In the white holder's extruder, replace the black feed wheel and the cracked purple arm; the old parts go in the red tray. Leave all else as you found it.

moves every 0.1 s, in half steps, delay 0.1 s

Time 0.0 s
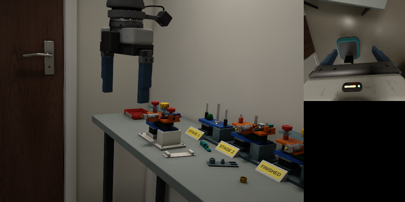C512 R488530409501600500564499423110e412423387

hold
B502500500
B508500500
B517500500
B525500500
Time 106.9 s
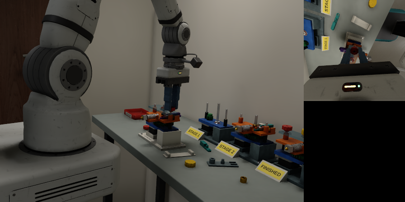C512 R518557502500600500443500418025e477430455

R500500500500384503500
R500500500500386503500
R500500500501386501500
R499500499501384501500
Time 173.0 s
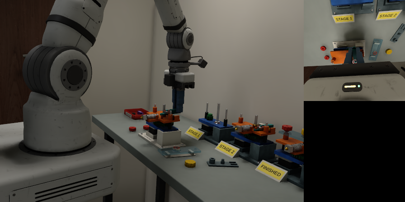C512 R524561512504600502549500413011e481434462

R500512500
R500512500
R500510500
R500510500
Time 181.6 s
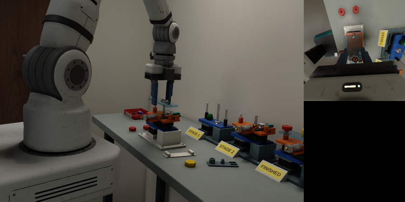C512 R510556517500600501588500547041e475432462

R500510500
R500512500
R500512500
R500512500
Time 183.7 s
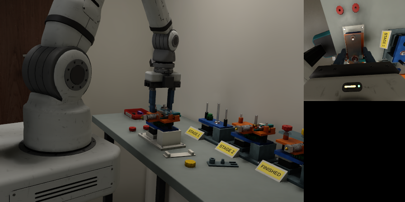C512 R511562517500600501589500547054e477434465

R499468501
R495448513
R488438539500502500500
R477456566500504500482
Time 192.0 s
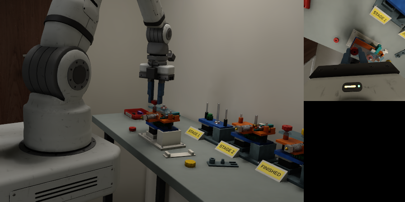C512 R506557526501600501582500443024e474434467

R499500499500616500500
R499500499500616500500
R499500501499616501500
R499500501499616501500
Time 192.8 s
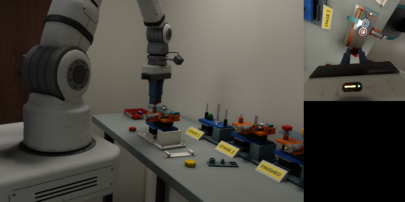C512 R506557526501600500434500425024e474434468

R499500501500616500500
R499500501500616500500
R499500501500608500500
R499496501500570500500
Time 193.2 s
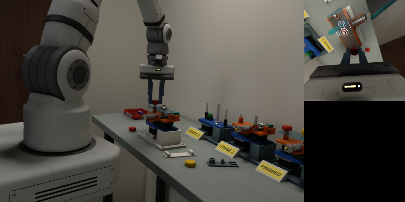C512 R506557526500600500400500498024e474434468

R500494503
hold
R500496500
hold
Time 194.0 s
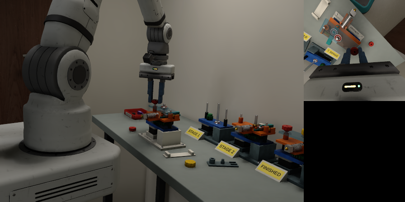C512 R506557526500600500404500529024e474434467

R499504499500500500508
hold
R500502500
R500500500500492500500
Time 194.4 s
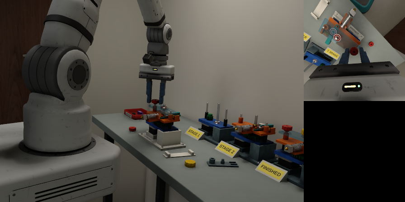C512 R505557526500600500404500529032e474434467

R500500500500450500500
R500500500500406500500
R500498500500382500500
R500498500500378500500
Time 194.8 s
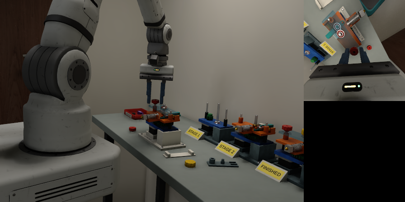C512 R506557526500600500400500495032e474434468

R500500500501376501500
R500500500500376503500
R499500499499378501500
R500500500500378500500
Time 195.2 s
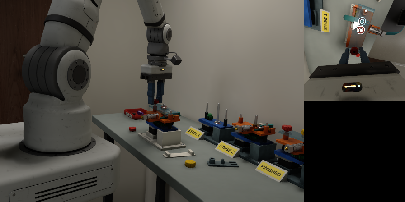C512 R506557526500600500441500419032e474434468

R500500500501376501500
R501498499501376501500
R500498500501378501500
R500500500501378501500
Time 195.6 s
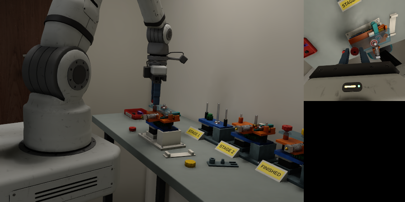C512 R506557526500600500526500404032e474434468

R500500500500376500500
R500500500500376500500
R499500499500376500500
R500500500501378501500
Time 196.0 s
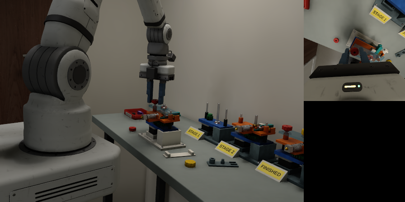C512 R506557526500600500592500460032e474434468

R500500500501378501500
R500500500500376500500
R500500500500376500500
R500498500500386500468
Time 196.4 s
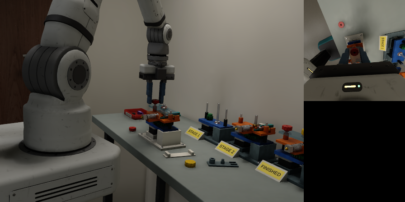C512 R506557526500600500589500546032e474434468

R500498500500426500500
hold
R500500500
R500500500500508500500
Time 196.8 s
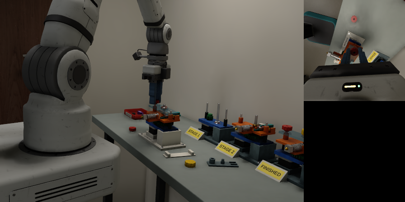C512 R506557526500600500551500586024e474434468

R500500500500550500500
R500500500500596500500
R500500500500618500500
R500500500500622500500
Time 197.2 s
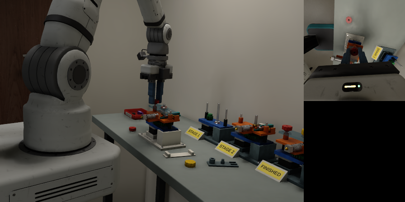C512 R506557526500600500577500563024e474434468

R500500500499622499500
R500500500499624499500
R500500500499624499500
R501500499499624499500
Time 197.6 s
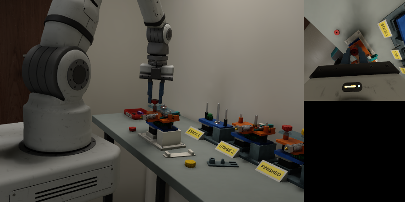C512 R505557526500600500598500480024e474434468

R501500499499622499500
R499500499499622499500
R499500499499624499500
R499500499497624500500
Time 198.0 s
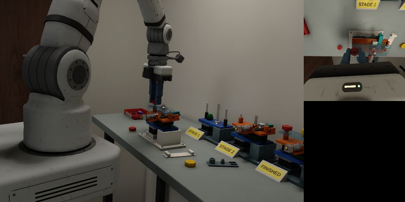C512 R506557526500600501546500411024e474434468

R501500499497624500500
R500498500499622499500
R500496500499622499500
R500496500499624499500
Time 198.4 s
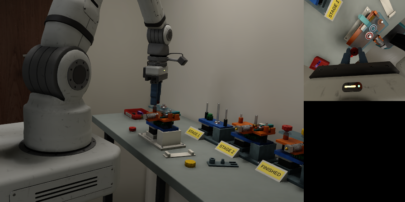C512 R506558526500600500460500409024e474434468

R500498500499624499500
R499498499499624499500
R499498499499624499500
R500498500497614500500
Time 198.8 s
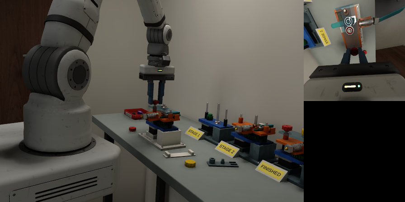C512 R506558526500600500403500474024e474434468

R500498500499572501500
R499498499500528500500
R499498499500506500500
hold
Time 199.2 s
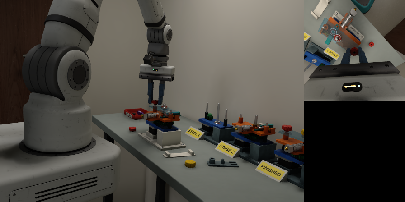C512 R506558526500600500404500529024e474434468

hold
R500498500500500500510
R500498500500500500508
hold
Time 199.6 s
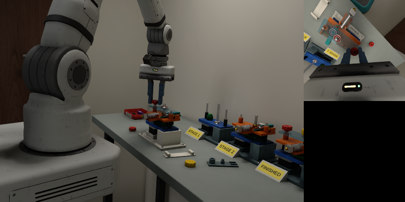C512 R506558526500600500404500529024e474434468

hold
R499500499500492500500
R499500499500450500500
R500500500500404500500
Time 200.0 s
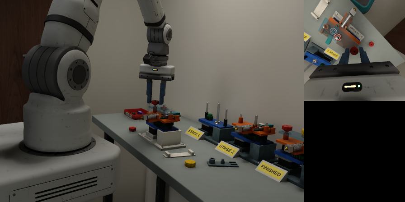C512 R506557526500600500404500527032e474434468

R500500500500382500500
R500500500501378501500
R500500500501376501500
R500500500500376500500
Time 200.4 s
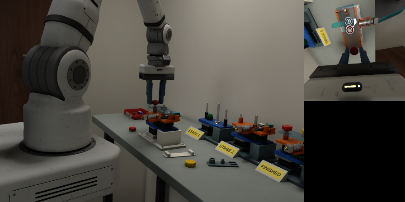C512 R506557526500600500412500452032e474434468

R500500500500376500500
R500500500500378503500
R500498500500378503500
R500500500501376501500
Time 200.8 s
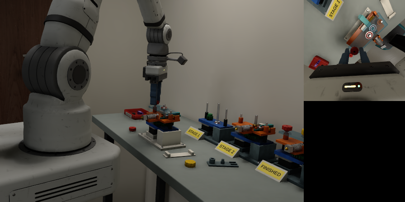C512 R506558526500600500482500402032e474434468

R499500499501376499500
R500500500500376500500
R500498500500376500500
R500500500501378501500
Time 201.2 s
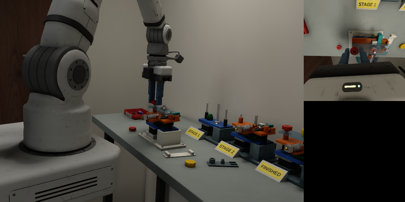C512 R506558526500600500566500425032e474434468

R499500499501378501500
R500500500500376500500
R500500500500376500500
R500498500500376500500
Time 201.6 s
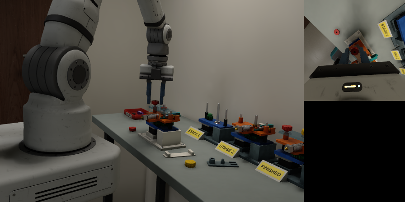C512 R506558526500600500600500504032e474434468

R500498500501378501500
R500500500501378501500
R500500500500376500500
R500500500500384500468
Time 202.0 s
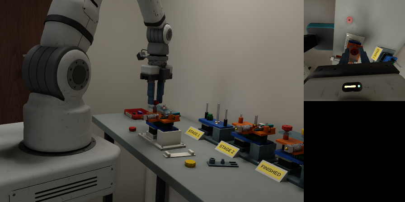C512 R506557526500600500560500580032e474434468

R500500500500426500500
R500500500500472500500
hold
R500500500500508500500
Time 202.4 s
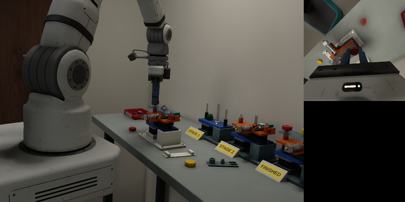C512 R506558526500600500508500600024e474434468

R500500500500550500500
R500500500500596500500
R500500500500618500500
R500500500499622499500
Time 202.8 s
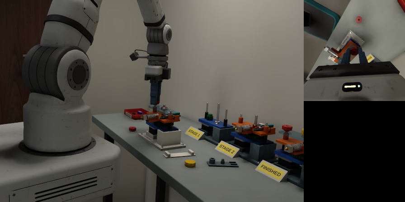C512 R506558526500600500542500591024e474434468

R500500500499624499500
R500500500500624500500
R500500500500624500500
R499500499499624499500
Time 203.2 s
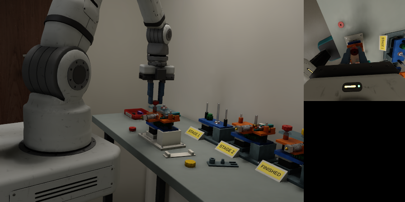C512 R506558526500600500597500525024e474434468

R499500499499622499500
R500500500500622500500
R500500500499624501500
R500500500497624500500
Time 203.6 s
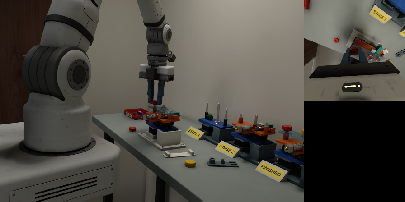C512 R506558526500600500580500440024e474434468

R500500500499624499500
R499500499499624499500
R499500499499624499500
R499500499499622499500
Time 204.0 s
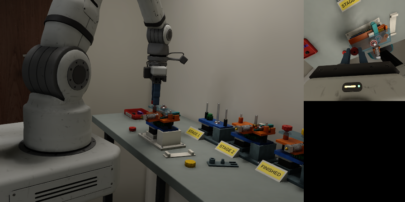C512 R506558526500600500503500400024e474434468

R499500499499622499500
R500500500499624501500
R499500501499624501500
R499500501499624501500
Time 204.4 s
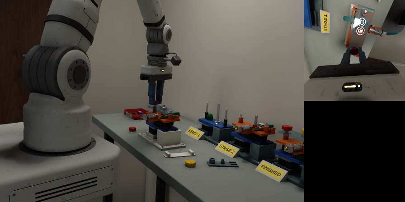C512 R506558526500600500424501435024e474434468

R499500501499624499500
R499500501500616500500
R499500501500574500500
hold
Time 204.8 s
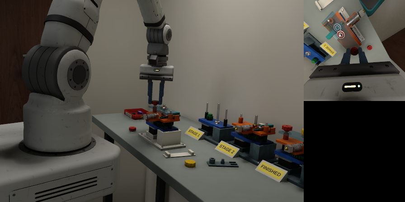C512 R506558526500600500401500517024e474434468

hold
hold
R499500501500500500510
R499500501500500500508
hold
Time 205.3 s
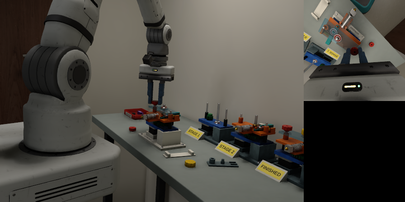C512 R506558526501600500404501529025e474434468

hold
R501500499501472501500
R501500499501426501500
R500500500501392501500
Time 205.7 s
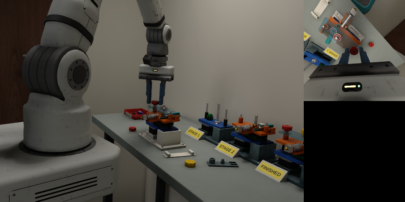C512 R505558526500600500402500522032e474434468

R500498500500378500500
R500498500500376500500
R500500500500376500500
R500500500500376503500
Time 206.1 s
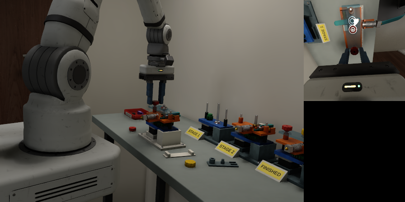C512 R506558526500600500418500443032e474434468

R500500500500376503500
R500500500501378501500
R499500499501378501500
R500500500500376500500
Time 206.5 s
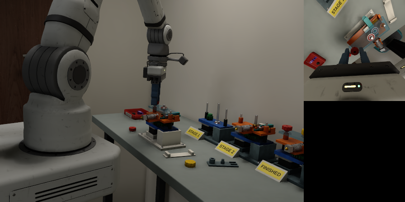C512 R506558526500600500493500400032e474434468

R500500500500376500500
R500500500501376501500
R500498500501378501500
R500498500501378501500
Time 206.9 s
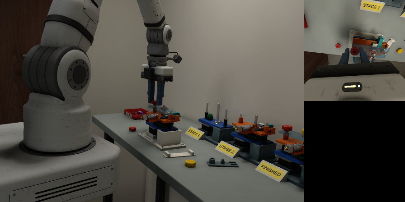C512 R505558526500600500574500433032e474434468

R500500500500376500500
R500500500500376500500
R500500500501376501500
R500500500501376501500
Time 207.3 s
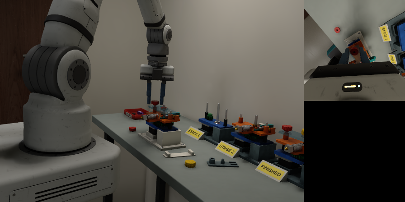C512 R506558526500600500599500515032e474434468

R500500500500378500500
R499500499500378500500
R499500499501376501500
R500498500501402501468
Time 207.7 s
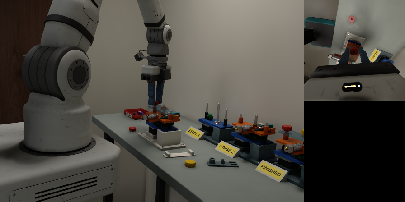C512 R505558526500600500550500586032e474434468

R500498500500452500500
R500500500500486500500
hold
R500500500500528500500
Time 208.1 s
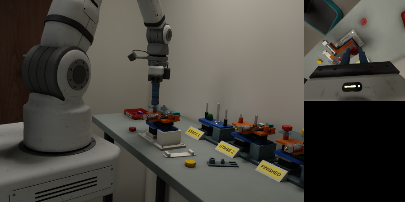C512 R505558526500600500508500600025e474434468

R500500500499576499500
R500500500499610499500
R500500500499622499500
R500500500499624499500
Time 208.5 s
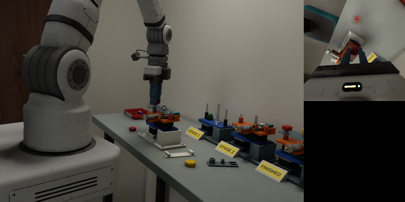C512 R506558526500600500551500586025e474434468

R500500500499624499500
R500500500499622499500
R500500500499622499500
R500500500499624499500
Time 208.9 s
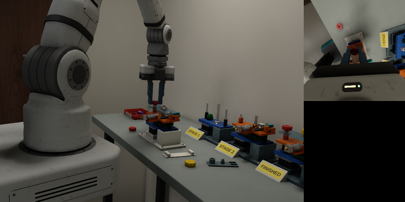C512 R506558526500600500599500514025e474434468

R500500500499624499500
R500500500499624499500
R500500500499624499500
R499500499499622499500
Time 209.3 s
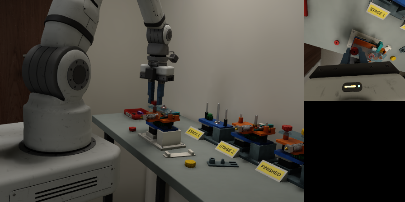C512 R506558526500600500573500431025e474434468

R499500499500622500500
R499500499500624500500
R500500500499624501500
R500500500497624500500
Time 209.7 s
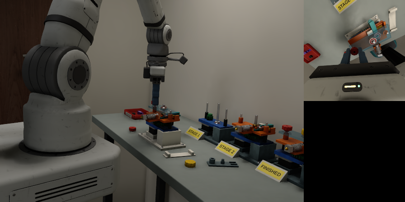C512 R506558526500600501492501400025e474434468

R500500500497624500500
R499502499499624499500
R499502499500624500500
R497502500500622500500
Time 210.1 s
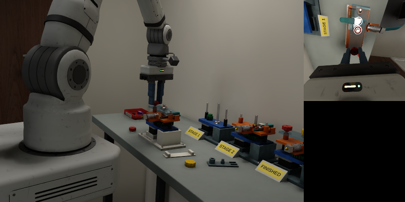C512 R506558526501600500417501444025e474434468

R499502501499622501500
R499502501499596501500
R499502501499550501500
hold
